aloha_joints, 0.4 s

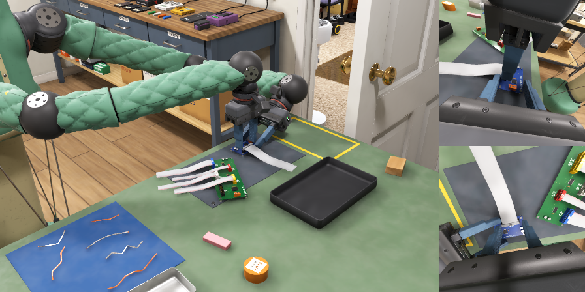R joints 82 -20 -73 45 -111 98 -116, 832 406 38, 0 -1 -100, -2 -100 1, 43. L joints 45 55 -34 80 124 -87 103, 820 439 19, -1 -89 -46, -100 2 -1, 49. Torso joints 567. Camera 1585 -418 670, -62 60 -50, 71 70 -4
[0.784, 0.958, -0.586, 1.400, 2.158, -1.517, 1.804, 0.45, 1.427, -0.356, -1.271, 0.781, -1.933, 1.718, -2.029, 0.39, 0.567]

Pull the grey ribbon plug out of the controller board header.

[0.783, 0.959, -0.591, 1.398, 2.149, -1.518, 1.801, 0.36, 1.420, -0.359, -1.268, 0.772, -1.929, 1.704, -2.043, 0.39, 0.566]
